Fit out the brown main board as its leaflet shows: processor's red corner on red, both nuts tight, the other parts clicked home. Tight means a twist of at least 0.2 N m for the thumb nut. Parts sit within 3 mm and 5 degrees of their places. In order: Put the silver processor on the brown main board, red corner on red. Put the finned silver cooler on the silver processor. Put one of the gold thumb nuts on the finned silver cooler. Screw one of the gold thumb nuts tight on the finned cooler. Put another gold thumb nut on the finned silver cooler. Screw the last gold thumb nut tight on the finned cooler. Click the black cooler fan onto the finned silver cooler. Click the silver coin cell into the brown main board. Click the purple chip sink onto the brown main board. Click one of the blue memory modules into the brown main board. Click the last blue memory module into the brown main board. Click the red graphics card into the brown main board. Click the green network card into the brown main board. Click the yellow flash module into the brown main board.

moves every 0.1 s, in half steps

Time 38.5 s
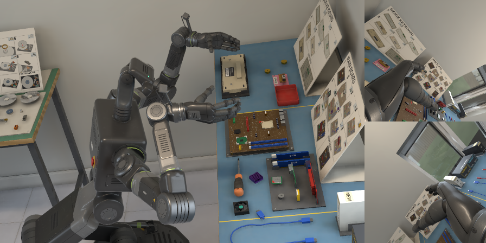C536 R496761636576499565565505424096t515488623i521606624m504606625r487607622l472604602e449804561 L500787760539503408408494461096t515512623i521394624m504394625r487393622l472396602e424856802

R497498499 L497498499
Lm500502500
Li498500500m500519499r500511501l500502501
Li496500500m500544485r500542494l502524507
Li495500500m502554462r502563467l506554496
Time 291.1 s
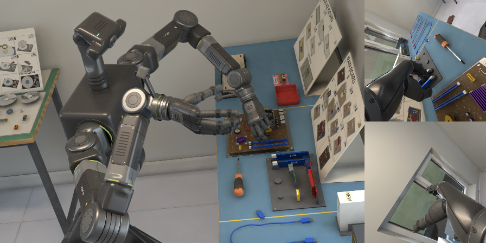C536 R499695531597499526526505403096t515488623i521606624m504606625r487607622l472604602e417743491 L525832668537593497503501600028t515474624i523431626m506433625r490460566l479461559e464752747

L558496439498500501500t500498499i500502499m500501499
L556498445499500507500t500501500i500502500m500501500e570500444
L550498450501500515500t500501500i500501500e566496442
L545496457502500521500t500495499i500505499m500503499l500500499
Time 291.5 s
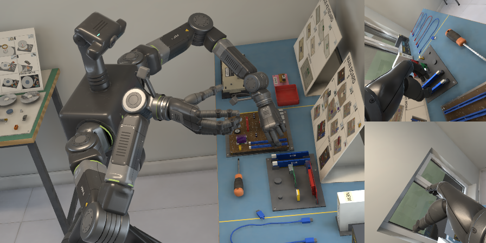C536 R499695531597500526526505403096t515488623i521606624m504606625r487607622l472604602e417743491 L537832657530595498503501600023t515473624i523435625m506435625r490460566l479461559e479752736

L537500467503500526500t500499500i500502500m500501500l500501500
L530500472501500527500t500499500l500500501
L526500477500500530500t500496499i500502500m500502500r500499499l500500499
L522500481500500530500t500501500i501500500m500499500r500500501l500499500
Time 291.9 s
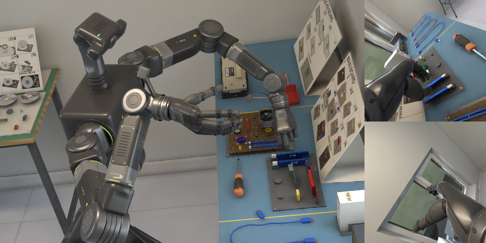C536 R499695531597500526526505403096t515488623i521606624m504606625r487607622l472604602e418743491 L542833651510600499503501600017t515469623i523437625m506437625r490460565l479461559e488754725

L519500485502500529500t500496499i500503499m500502499r499500500l500500499
L516502487502502529500t500501501i500500501m500501501r500500501l500500501
L514502488502502529500t500499500i500501500m500501500
L510504490502500524500t501494499i499504499m500503499r500499498l501500498
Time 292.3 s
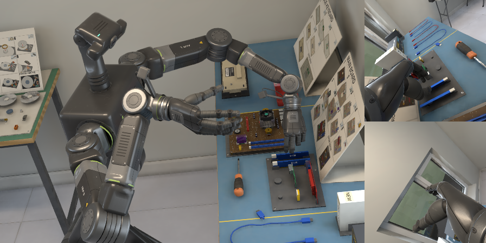C536 R499695531597500526526505403096t515488623i521606624m504606625r487607622l472604602e418743491 L545833649489599500504501600016t515468624i524438625m506438625r490460566l478461560e494758714

L509504491502500520500t500500501i500499500m500500501r499500500l501500500
L508506493501500515500m500499501r500500501
L506508494501500511500t499504501r500500501l500500501
L504510498500500504500
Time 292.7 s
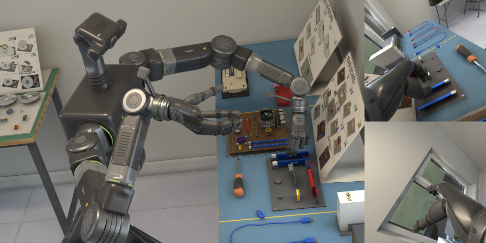C536 R499695531597500526526505403096t515488623i521606624m504606625r487607622l472604602e418743491 L546835647479598500504501600017t515469625i524437626m506437625r490460566l479461559e497762705

L500510500
L499506503
L498502501
hold
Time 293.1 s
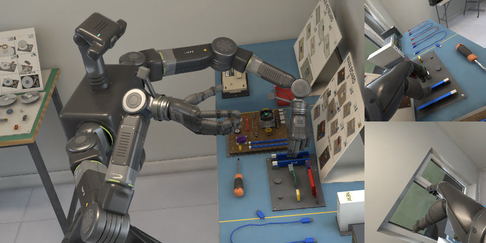C536 R499695531597499526526505403096t515488623i521606624m504606625r487607622l472604602e417743491 L547837647479598500504501600018t515469624i524437626m506437625r490460566l479461559e498763704

hold
hold
hold
hold
L496498502
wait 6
L496508502502498499500e500498500
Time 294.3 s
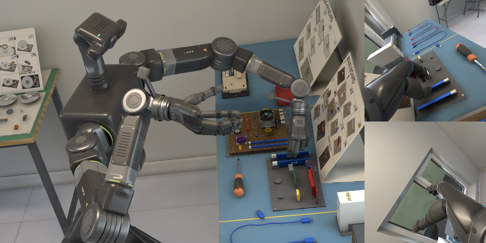C536 R499695531597499526526505403096t515488623i521606624m504606625r487607622l472604602e417743491 L546837647479598500504501600018t515469624i524437626m506437625r490460566l479461559e498763704

L497520504e502502495
L499536503502498499500
L498544501502498499500
L497540499
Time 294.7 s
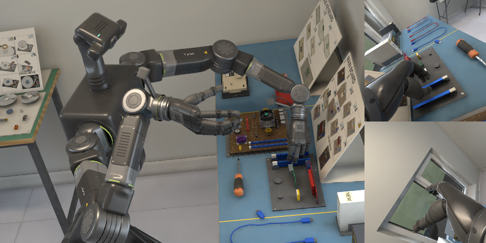C536 R499695531597499526526505403096t515488623i521606624m504606625r487607622l472604602e418744491 L546844648479598501503499600018t515469624i524437626m506437625r490460566l479461559e498766703

L498528501t500496500i500503500m500503500
L499514503t500494500i500506500m500505500
L498504501i500506500m500505500
Lt500495500i500506500m500505500
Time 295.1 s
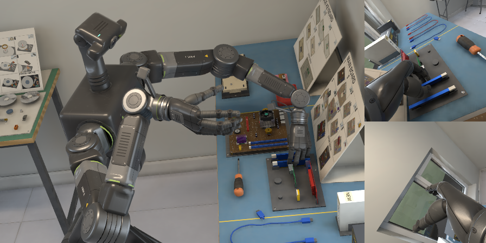C536 R499695531597499526526505404096t515488623i521606624m504606625r487607622l472604602e418744491 L546848648479598501502499600008t515465624i524442626m506441626r490460566l479461559e498768701

Lt500495500i500506500m500505500
Lt500497500m500503500
Lt501496498i499503498m500502498
L499500503t501491496i499504497m500503497r500500497l500500498
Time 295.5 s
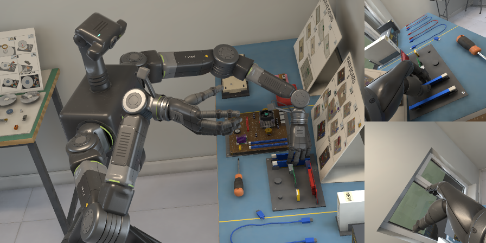C536 R499695531597499526526505404096t515488623i521606624m504606625r487607622l472604602e418744491 L546848647480598501502499600004t515463625i524445627m506444626r490460566l479461559e498768701

Lt501488495i498505497m500505497l501500497
Lt501489496r500500497
Lt501490497r500500497l501499497
Li499506498m499505498r500500497
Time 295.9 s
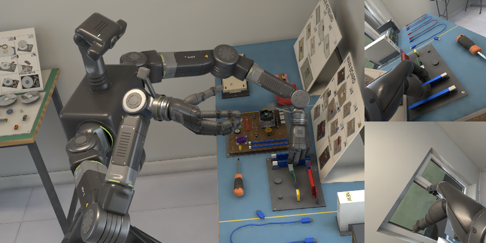C536 R499695531597499526526505403096t515488623i521606624m504606625r487607622l472604602e418744491 L546848648480598501502499600003t515462624i523444625m507444625r490460563l479461557e498769701

Lr500500497l500500498
L498496501r500500497l500500498
L498486501
L498476501r500499498l500499498
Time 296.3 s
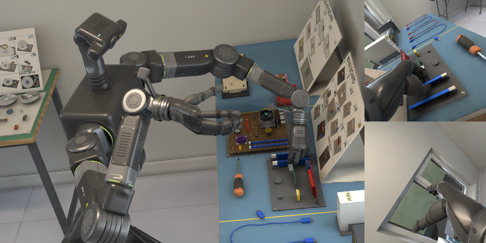C536 R499695531597499526526505403096t515488623i521606624m504606625r487607622l472604602e418744491 L546847648480598501502499600003t515462624i524444625m506444625r490460559l479460553e498768701

L497462506
L493454513
L487454530r500499499l500499499
L476462549e482466555
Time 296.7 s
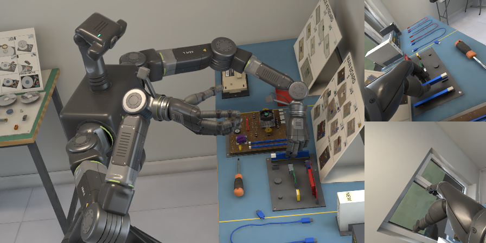C536 R499695531597499526526505404096t515488623i521606624m504606625r487607622l472604602e418744491 L546840649480598501502499600003t515462624i524444625m506444625r490459558l479459552e496763707

L467472570e474470566
L462480582r499499499e466478571
L459490588e462486568
L458498591
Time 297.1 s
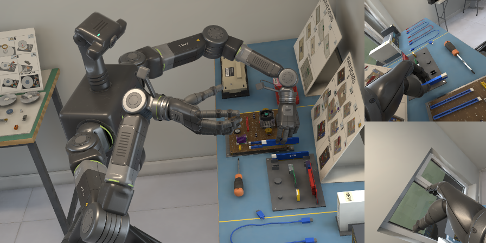C536 R499695531597499526526505404096t515488623i521606624m504606625r487607622l472604602e417743491 L539835664480598501502499600003t515462624i524444625m506444625r490458556l478458551e490758722

L461508583499502503500
L466514571
L474518553
L483520536500500500500
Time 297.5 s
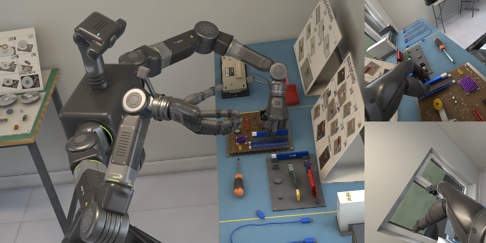C536 R499695531597499526526505403096t515488623i521606624m504606625r487607622l472604602e417743491 L531838681479598501503500600003t515462624i524445625m506444625r490458556l478458551e482758731

L492520518
L497516506
L499510498
L499504498
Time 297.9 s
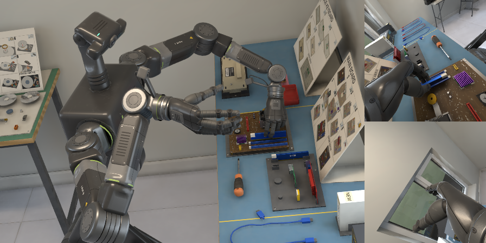C536 R499695531597500526526505403096t515488623i521606624m504606625r487607622l472604602e417743491 L530842684479598501503500600003t515462624i524444625m506444625r490458556l478458551e482760732

hold
hold
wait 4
L497498499
L497502499501498502500
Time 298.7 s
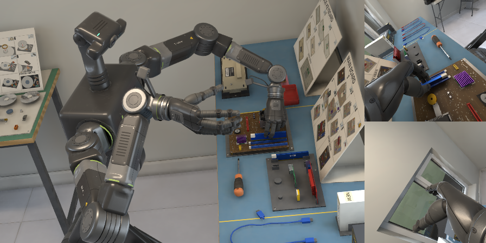C536 R499695531597499526526505403096t515488623i521606624m504606625r487607622l472604602e417743491 L530842683479598501503500600003t515462624i524444625m506444625r490458556l478458551e482760732

L497504499
L497506499
L499506498
L499506498
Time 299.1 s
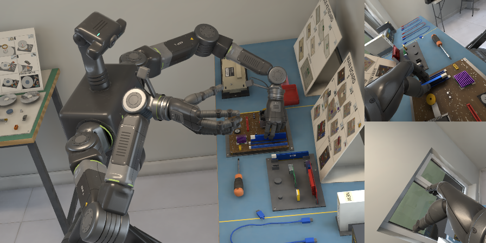C536 R499695531597499526526505403096t515488623i521606624m504606625r487607622l472604602e417743491 L530844683478598501502499600003t515462624i524444625m506444625r490458556l478458551e482761731

L498504501
L498502501
hold
L499500498
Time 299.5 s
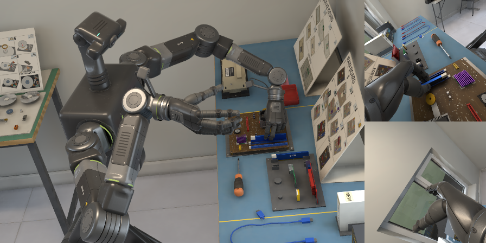C536 R499695531597499526526505403096t515488623i521606624m504606625r487607622l472604602e417743491 L530845683478598501502499600003t515462624i524444625m506444625r490458556l478458551e482762731

hold
hold
hold
L498502501t502481492i498510496m499509495
L498510501t504470485i497516493m499514492r500500501
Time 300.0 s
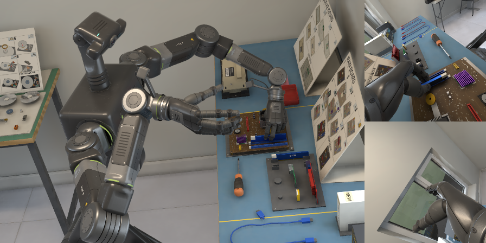C536 R499695531597499526526505403096t515488623i521606624m504606625r487607622l472604602e417743491 L530845683478598501502499600002t515461624i524445625m506444625r490458556l478458551e482762731

L498516501t505467483i496518492m499516491
L498520501r500499500
L496522502r500499499
L497522504
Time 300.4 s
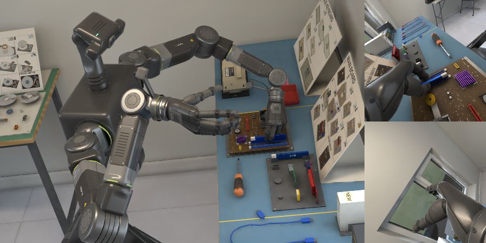C536 R498694531597499526526505404096t515488623i521606624m504606625r487607622l472604602e417743491 L530846683479598501502500600000t516460623i524445625m508445624r490457556l478458551e482763730

L497522504
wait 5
L499506503t502472486i497516493m497513493
L496510502t502475488i497514494m497512494
L496508502t502477490i497513495m497511495
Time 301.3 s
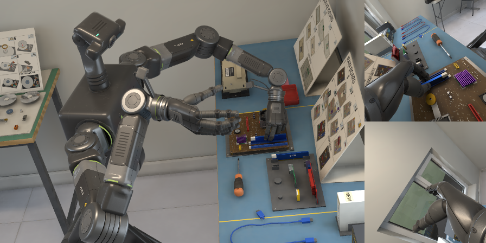C536 R499695531597499526526505403096t515488623i521606624m504606625r487607622l472604602e417743491 L531846683478598501502500600001t517460623i525445625m508445624r490457556l478458551e482763730

L496500502t501479491i496512495m498510495
L496496502t502480491i497512495
L498494501t502481492m499510495
L498492501i497511496m498509496
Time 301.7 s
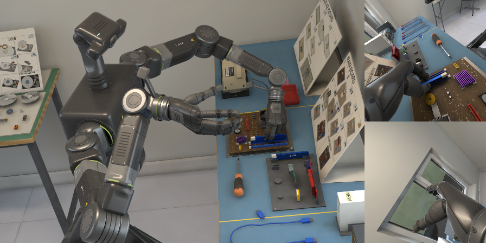C536 R499695531597500526526505403096t515488623i521606624m504606625r487607622l472604602e417743491 L530845683478598501502499600002t516461623i524444626m507444625r490457556l478458551e482762731

L498490501t502482493
hold
hold
hold
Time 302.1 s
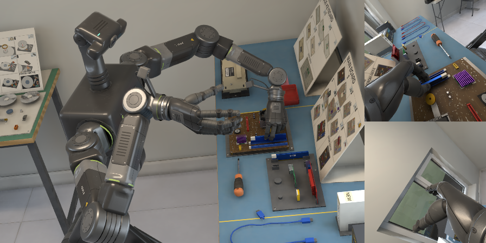C536 R499695531597500526526505403096t515488623i521606624m504606625r487607622l472604602e417743491 L530845683478598501502499600002t515461624i523444626m506444625r490457556l478458551e482762731

L499494498t501491497i499506498m500505498
L499496498t500499500i500499500m500499500
Lt500501500
L499498498t500501500i500498500m500498500
L498498496t500501500i500498500m500498500
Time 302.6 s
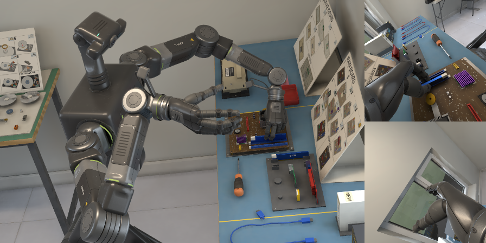C536 R499695531597499526526505404096t515488623i521606624m504606625r487607622l472604602e417743491 L530845683478598501502499600006t515463624i523443626m506442625r490457556l478458551e482762731

Lt500502499i500497500m500497500
L497498499t500503499i500497500
hold
Li500498500m500499500r500500501
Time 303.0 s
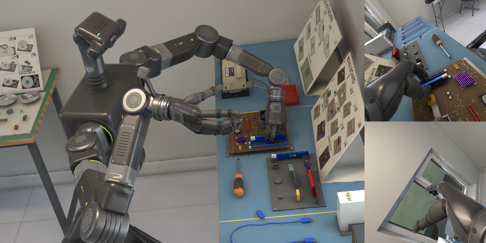C536 R499695531597499526526505403096t515488623i521606624m504606625r487607622l472604602e417743491 L530845683478598501502499600012t515466624i523440626m506440625r490457556l478458551e482762731

Lr500500503l500502504
L498496501t500501501r500502506l500501503
L498486501r500501503l501502506
L499474498i501500500r500503504l501501504
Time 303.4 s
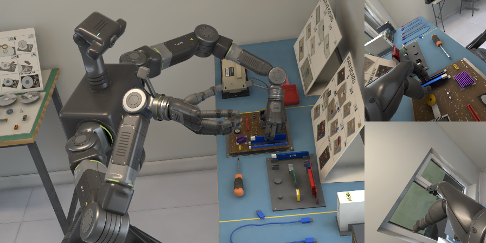C536 R499695531597500526526505403096t515488623i521606624m504606625r487607622l472604602e417743491 L530843683478598501502499600015t515468624i523438626m506439625r490458561l479461556e482762731

L500468496501500493500r500502504l501501504
L501468493500500487500t500501500i500499500m500498500
L502470487498500480500
L507474483499500473500r500499501
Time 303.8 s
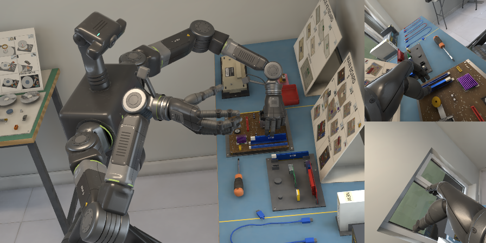C536 R499695531597499526526505404096t515488623i521606624m504606625r487607622l472604602e417743491 L531837681489599501502499600017t515469624i523437626m506437625r490460565l479461559e479758735

L511480474500502470500e483482518
L516482466498502471500e491484509
L523484454497500474500
L530486443499500478500
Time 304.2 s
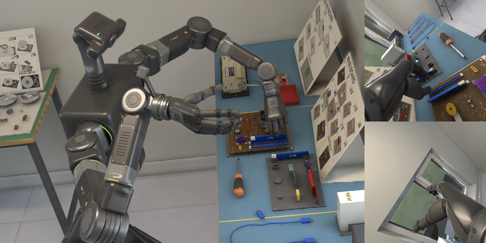C536 R499694531597499526526505403096t515488623i521606624m504606625r487607622l472604602e417743491 L536834673509600500503500600017t515469624i523437626m506437625r490460566l479461559e477756737

L538494432499502482500
L542500430499502485500
L537504437501500488500
L527506454500500491500
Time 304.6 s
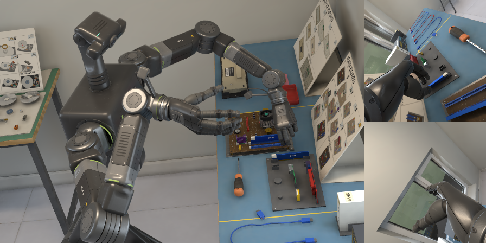C536 R499695531597500526526505403096t515488623i521606624m504606625r487607622l472604602e417743491 L545834660518598500503499600017t515469624i523437626m506437625r490460566l479461559e484757730

L515508474499500494500
L504512491500500496500
L498508501
L496504502
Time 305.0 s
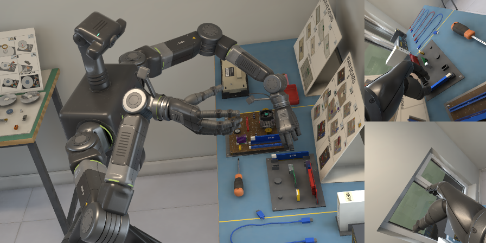C536 R499695531597499526526505404096t515488623i521606624m504606625r487607622l472604602e417743491 L546837658520598500504499600017t515469624i523437626m506437625r490460566l479461559e486759727

hold
hold
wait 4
L500510500e503498496
L500522500
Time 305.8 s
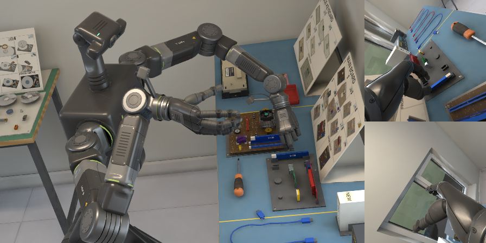C536 R499695531597499526526505403096t515488623i521606624m504606625r487607622l472604602e417743491 L546837658520598500503499600017t515469624i523437626m506437625r490460566l479461559e486759727

L499536498501498497500
L497544499
L498540501
L498528501t500497500i500504500m500503500
